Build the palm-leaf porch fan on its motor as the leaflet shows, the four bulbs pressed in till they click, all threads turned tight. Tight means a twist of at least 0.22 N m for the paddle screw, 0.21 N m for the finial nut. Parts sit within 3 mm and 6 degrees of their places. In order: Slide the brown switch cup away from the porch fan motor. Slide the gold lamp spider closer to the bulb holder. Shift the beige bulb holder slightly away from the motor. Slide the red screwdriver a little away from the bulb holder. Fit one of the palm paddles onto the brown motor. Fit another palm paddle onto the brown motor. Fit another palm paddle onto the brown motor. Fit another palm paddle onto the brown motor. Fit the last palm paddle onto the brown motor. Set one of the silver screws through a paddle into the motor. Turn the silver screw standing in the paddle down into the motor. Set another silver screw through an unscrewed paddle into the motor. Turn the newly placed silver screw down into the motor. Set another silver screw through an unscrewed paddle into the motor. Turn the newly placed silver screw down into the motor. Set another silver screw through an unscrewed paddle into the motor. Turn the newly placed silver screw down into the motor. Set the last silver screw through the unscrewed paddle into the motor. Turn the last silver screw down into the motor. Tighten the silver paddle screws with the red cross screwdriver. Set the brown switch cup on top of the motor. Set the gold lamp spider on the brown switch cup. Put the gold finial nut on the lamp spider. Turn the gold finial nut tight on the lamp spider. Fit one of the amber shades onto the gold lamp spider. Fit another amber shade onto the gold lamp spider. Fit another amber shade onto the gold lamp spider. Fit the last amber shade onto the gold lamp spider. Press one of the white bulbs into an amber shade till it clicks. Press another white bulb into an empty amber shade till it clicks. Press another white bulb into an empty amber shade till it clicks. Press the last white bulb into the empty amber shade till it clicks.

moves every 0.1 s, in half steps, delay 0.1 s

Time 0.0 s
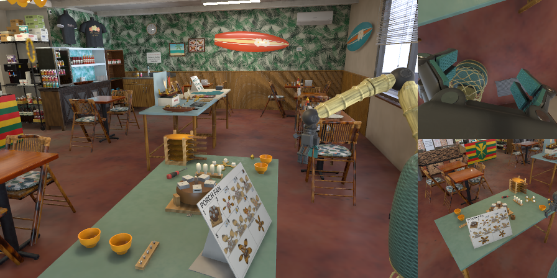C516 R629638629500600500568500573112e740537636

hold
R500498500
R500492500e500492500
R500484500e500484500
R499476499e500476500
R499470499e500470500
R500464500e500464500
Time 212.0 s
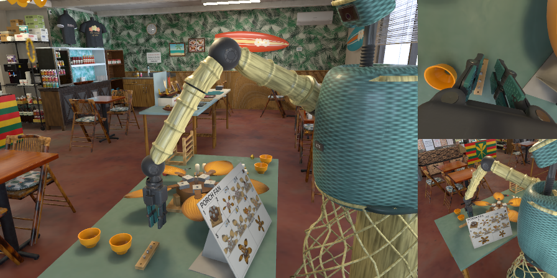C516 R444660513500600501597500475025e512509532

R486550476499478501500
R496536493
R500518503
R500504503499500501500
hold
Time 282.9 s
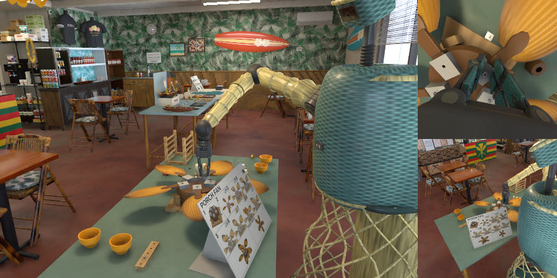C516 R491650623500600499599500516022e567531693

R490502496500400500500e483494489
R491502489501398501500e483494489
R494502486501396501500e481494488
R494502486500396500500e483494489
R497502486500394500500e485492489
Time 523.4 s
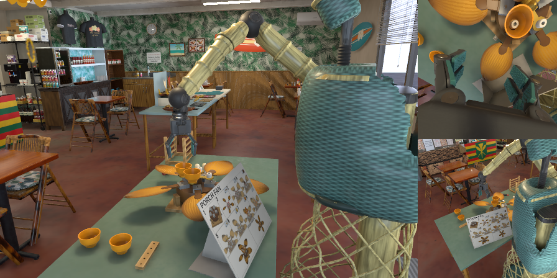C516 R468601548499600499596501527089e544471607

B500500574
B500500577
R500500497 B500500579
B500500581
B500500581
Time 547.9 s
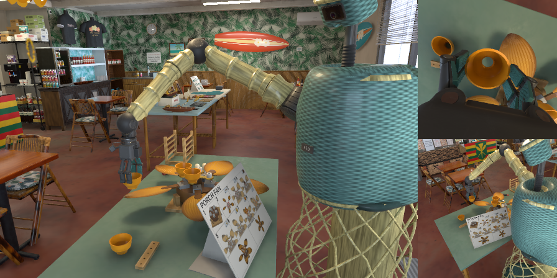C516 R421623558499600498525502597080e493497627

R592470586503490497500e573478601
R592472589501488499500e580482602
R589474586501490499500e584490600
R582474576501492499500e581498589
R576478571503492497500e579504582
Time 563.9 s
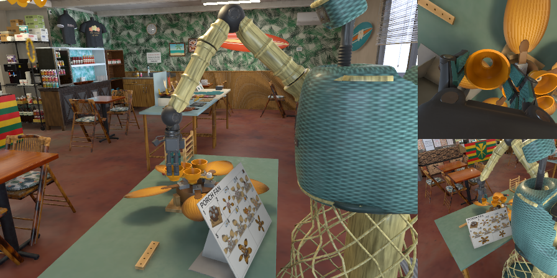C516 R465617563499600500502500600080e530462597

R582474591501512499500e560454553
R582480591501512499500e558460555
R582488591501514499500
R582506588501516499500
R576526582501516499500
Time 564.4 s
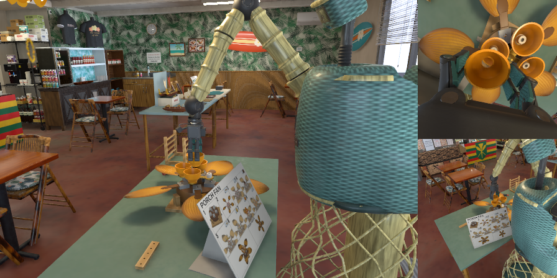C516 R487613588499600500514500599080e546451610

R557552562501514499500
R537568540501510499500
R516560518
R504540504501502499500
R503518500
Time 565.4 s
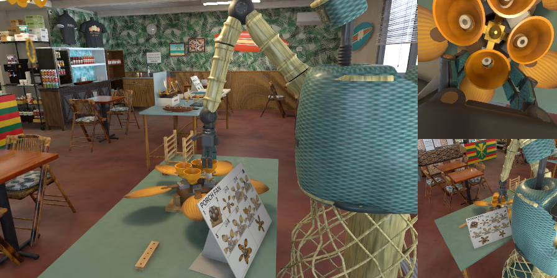C516 R499628600500600500523500597080e537457609

R497508497
R496518496500500497500
R496524496
R499526499
R500524500
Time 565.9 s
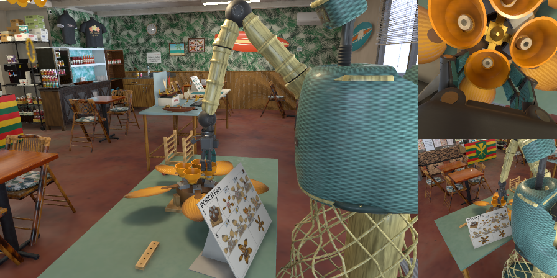C516 R498633599501600500523500597080e533461608

R500518500
R500510500
R500504500
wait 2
R500500500
R500498500500500500509
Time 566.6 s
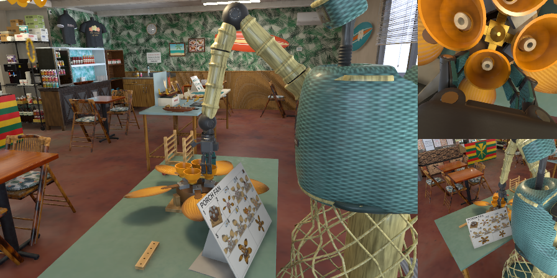C516 R498635599501600500523500597080e531463607

hold
hold
hold
hold
hold
R500476500
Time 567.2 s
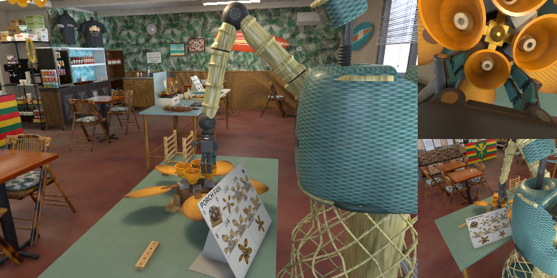C516 R498635599501600500523500597089e531463607

R497454506500498500500
R494446533500496500500
R488452566500494500460e554480577
R479472596500492500460e544498599
R476494614500492500460
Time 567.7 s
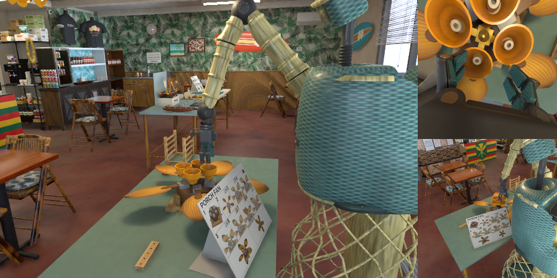C516 R495624612501600500519500598064e543457623

R476510620500492500479
R474516618501492501500
R474520618501492501500
R476520620501490501500
R476524620501492501500e520548587
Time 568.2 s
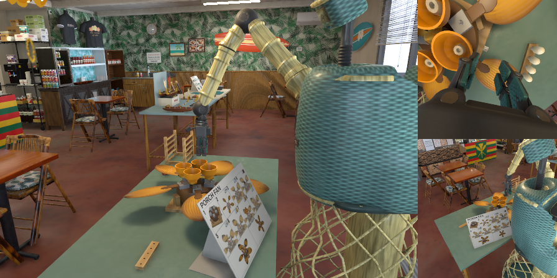C516 R488628645500600499511501599044e549467650

R476526620503492500500e518552583
R476532617503492500500
R476540611501492501500
R477554604501490501500
R479566596501490501500
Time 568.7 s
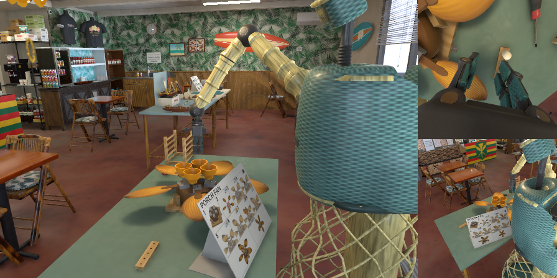C516 R482638677500600500503500600044e553484672

R484580573501490501500
R489584544501492501500e476574532
R495566520e475556518
R497540503
R498518496
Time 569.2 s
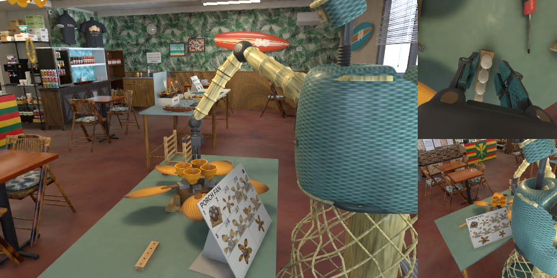C516 R479657689500600500498500600044e548501680

hold
hold
hold
hold
hold
hold
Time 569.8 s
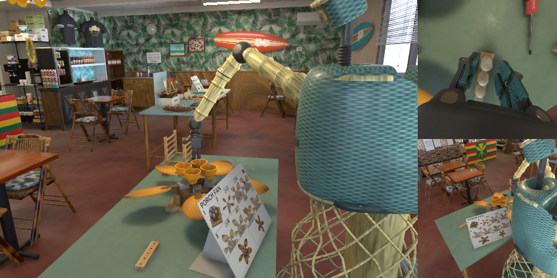C516 R479657688500600500498500600044e547501679

R501498496
hold
hold
hold
R503508500
R506518500
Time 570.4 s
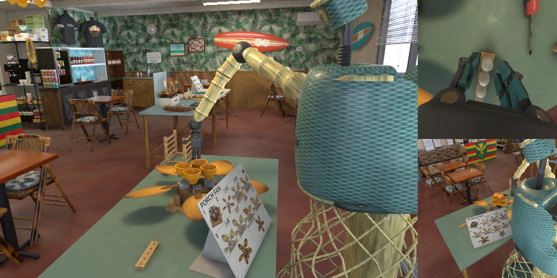C516 R480658688500600500498500600044e547501679

R504530498
R501536499
R501532499
R501522499
R499508499
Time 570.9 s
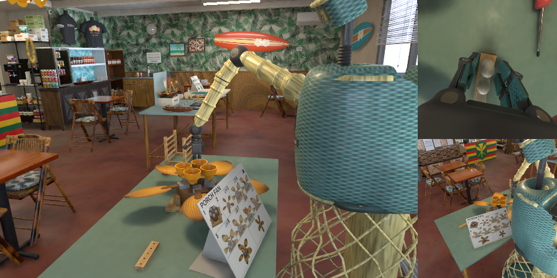C516 R480666688500600500498500600044e543506679

hold
R501498499
R501500499500500500460
R501500499500500500460
R501498499500500500460
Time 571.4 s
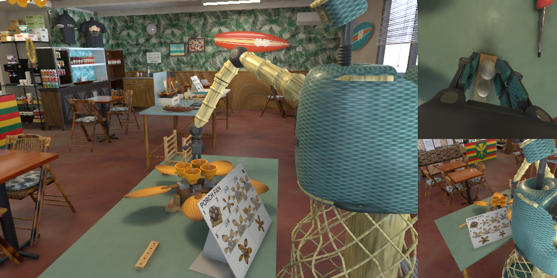C516 R480667688500600500498500600027e543507679

R500498500500500500472
hold
hold
hold
R501482499
R501462496
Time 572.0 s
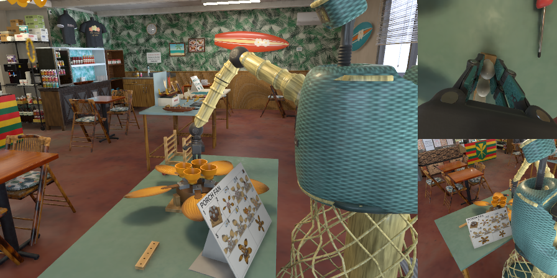C516 R480666688500600500498500600024e544506679

R498442485e520460494
R495430470e519450485
R490422444e509438467
R486420421e500432453
R483424404e492434444
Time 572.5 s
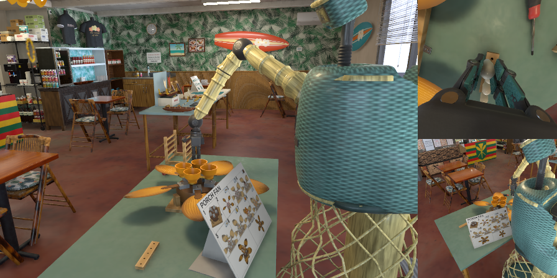C516 R479649679499600500498500600024e547491672

R481432397
R481436395
R482440393
R481440392
R482442393e494458442
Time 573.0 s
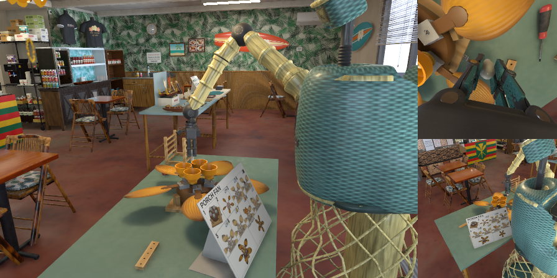C516 R474631651500600500498500600024e543475654

R481440395e497460445
R482442393e497462442
R481446392
R481454392
R482476402
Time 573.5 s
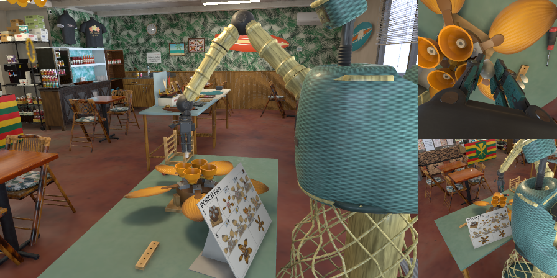C516 R469616622500600501498499600024e542464635

R484502417
R491536448
R495560479e459534489
R498558496
R500540500
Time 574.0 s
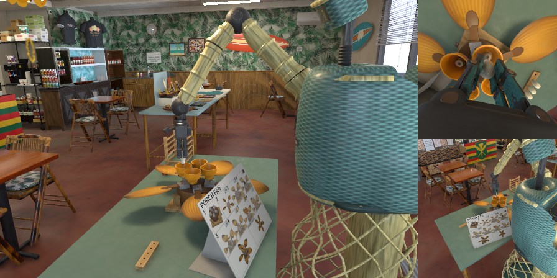C516 R466622607500600500498500600024e532468627

R503518500
hold
hold
R500500500
hold
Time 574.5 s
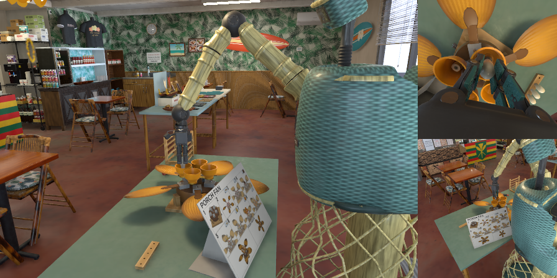C516 R466626607500600500498500600024e531470626

R499502501
hold
hold
hold
R503506500
R503514500
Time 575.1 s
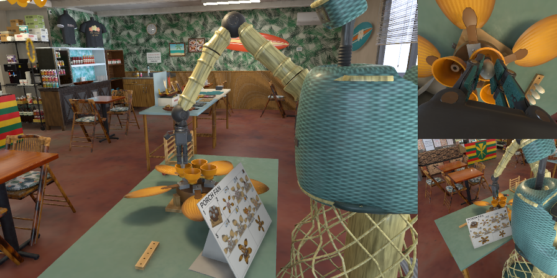C516 R466626607500600500498500600024e530470627

R503518500
R503516500
R501510499
R500504500
hold
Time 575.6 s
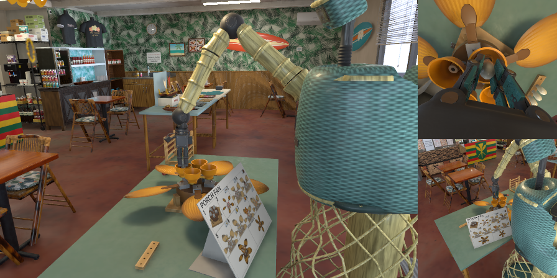C516 R466630607500600500498500600024e529471626

hold
R500510500
R501514499
R501522499
R503528500
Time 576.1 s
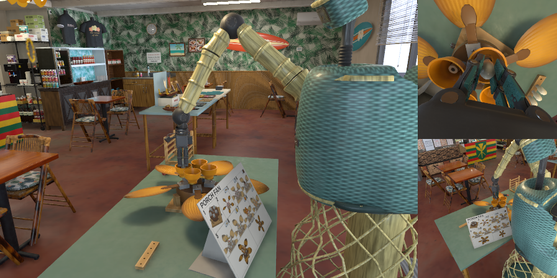C516 R466630607499600500498500600024e528471625

R501530501
R503532500
hold
R503530500
R503520500
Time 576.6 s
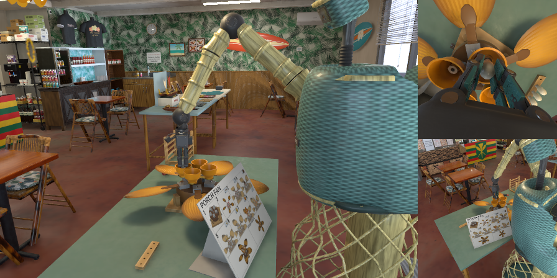C516 R466630607499600500497500600024e528472625

R503508500
R503500500
R503494500
hold
hold
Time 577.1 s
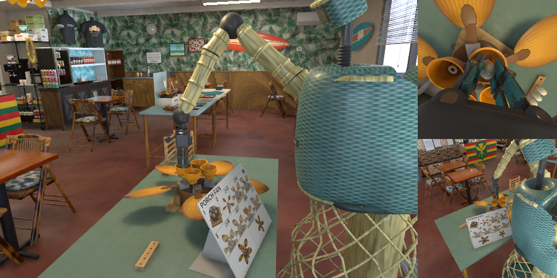C516 R466630607499600500497500600024e529471625

R501496499
R501498499499500499518
hold
hold
R500500500
hold
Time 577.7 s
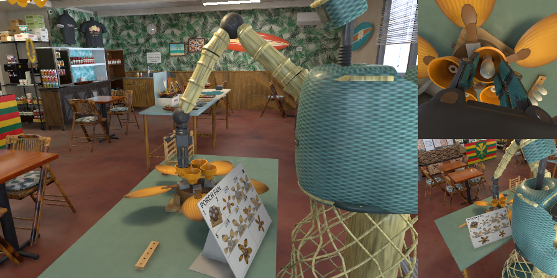C516 R466630607500600500497500600042e529471626

hold
hold
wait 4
R501476499
R501452501
R503438508
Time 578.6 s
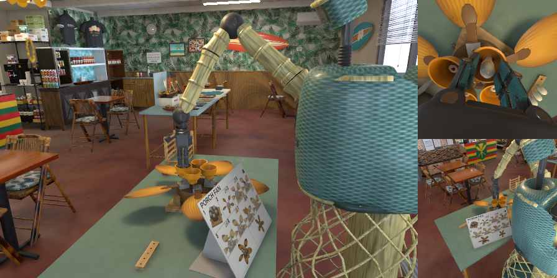C516 R466626607500600499497501600042e532469627

R509442522e543470527
R518466557e543484548
R526492593501500499503e540498565
R532516609
R536532613
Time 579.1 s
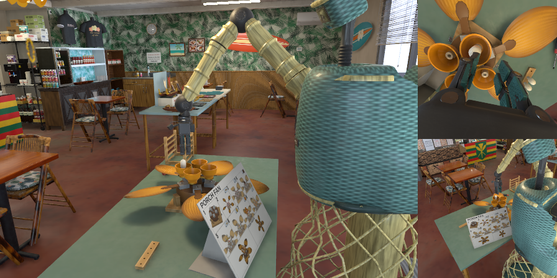C516 R471617622500600500497500600045e543465641

R536542613
R535544612e524532571
R535544612e527536571
R535546615501500501500e528536570
R535546612
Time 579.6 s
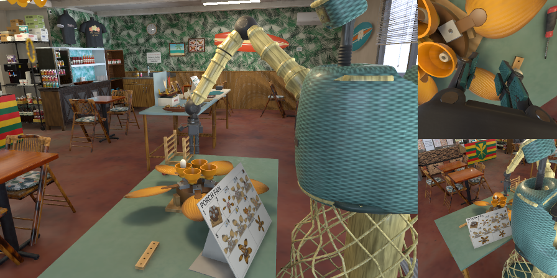C516 R481629654500600499497501600045e551475661

R535548609
R532552606
R530560602
R526570584e508562554
R519576562
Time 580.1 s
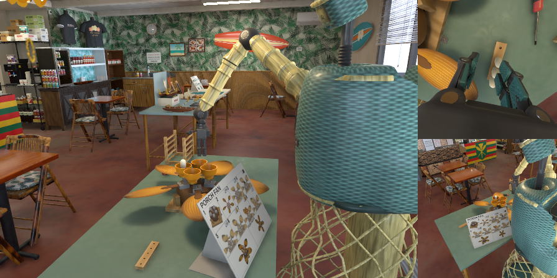C516 R490644683500600499497501600045e557489679

R511562532
R505540510
R500516497
R500502494
hold
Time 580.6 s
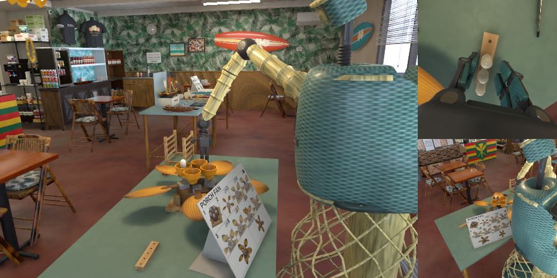C516 R492657690500600500497500600045e554496681

hold
R499510499
R497518497
R497530497
R499536499
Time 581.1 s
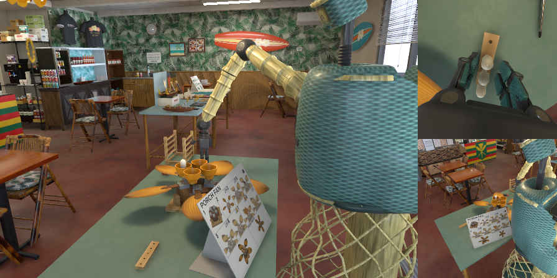C516 R491660690500600500497500600045e551499681

R501534499
R501524499
R500510497
R500502497
hold
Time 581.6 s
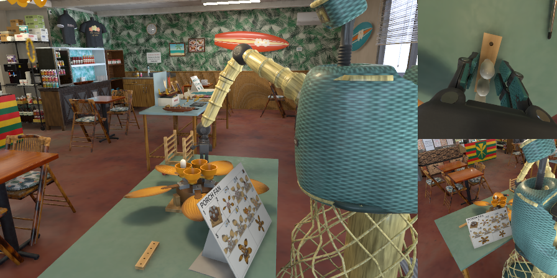C516 R491666689500600500497500600045e548503681

R500500500500500500460
R500498500500500500460
R501498499500500500460
R501498499500500500475
hold
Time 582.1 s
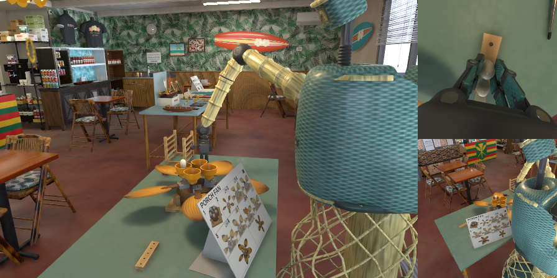C516 R491666689500600500497500600024e548503681

hold
hold
hold
R501482499
R500462497
R500438497e534460502
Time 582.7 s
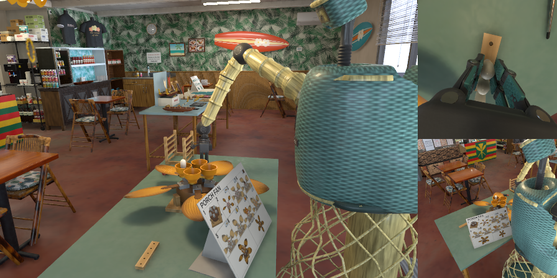C516 R491663689500600500497500600024e550500681

R500416494
R498396485
R498384473
R493382455e544422467
R491390439e535428462
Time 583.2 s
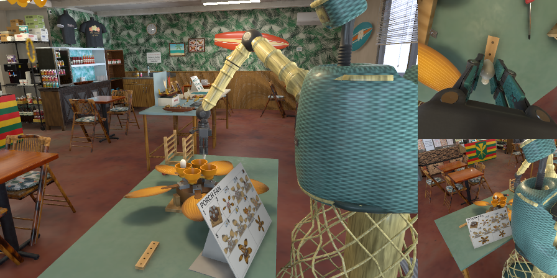C516 R490635684499600500497500600024e562481676

R490404423e521432451
R488418404e509436443
R486438389e492446438
R485452382e482454434
R483468377e472462433
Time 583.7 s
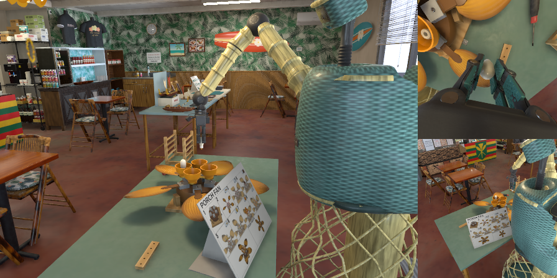C516 R487615658500600501497499600024e563464660

R483478375e466470430
R484484373e464474428
R484486373
R484486373
R486488372
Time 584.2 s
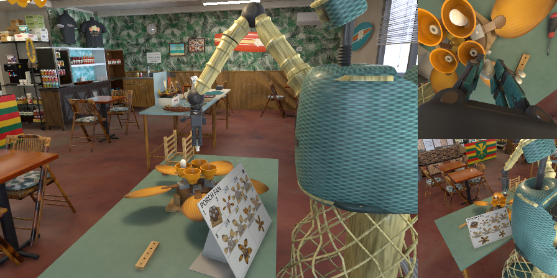C516 R483610624500600501497499600024e553456638

R484492373e464490428
R483498375
R483516380
R486534392
R492556430
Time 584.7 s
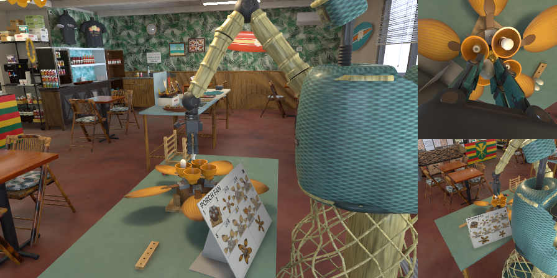C516 R479612592500600501497499600024e542455615

R496572466497500500500
R497564492
R499544501
R501520499
R503506497
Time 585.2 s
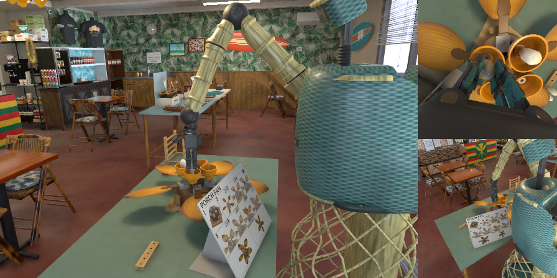C516 R478626588500600500498500600024e531463609

hold
hold
hold
hold
R499506499
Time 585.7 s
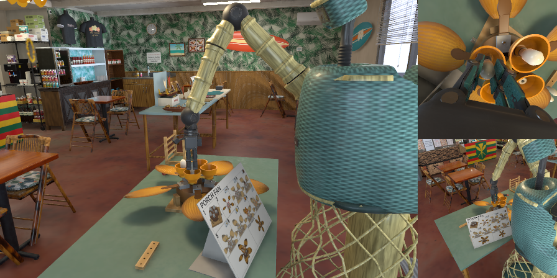C516 R478626587500600500497500600024e531463609

R496516499
R497520500
R500518500
hold
hold
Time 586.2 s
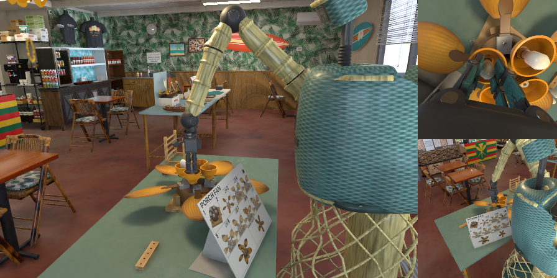C516 R478630587500600500497500600024e528465608

hold
hold
R500508500
R499514499
R499520499
R499526499e485518502
